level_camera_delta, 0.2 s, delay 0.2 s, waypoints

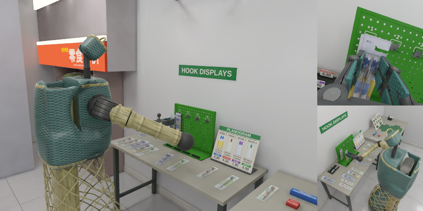R 116 553 1949, 73 3 68, 68 0 -73, 34. Base. Camera 798, 0 21 98, 100 -2 0

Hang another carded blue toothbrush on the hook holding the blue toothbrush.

R509498533504500494497 B500500500
